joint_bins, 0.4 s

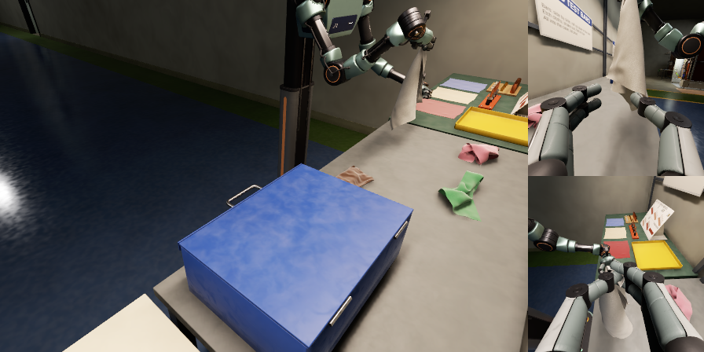R joints 31 1 104 73 -106 42, 508 -27 1243, 0 91 -41, 100 0 0, 0, tips 0 1 143, 12 0 146, -12 3 148. L joints 7 17 64 117 -86 -19, 484 153 1002, 25 -96 14, -97 -26 0, 40, tips 0 29 145, 12 -28 146, -12 -29 146. Torso joints 849. Base. Camera 896 -1427 1458, -56 63 -54, 75 66 0

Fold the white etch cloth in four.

128 128 128 128 128 128 0 128 128 128 128 128 128 128 128 128 128 128 128 128 128 128 81 128 128 128 128 128 128 128 128 128 128 128 128 128
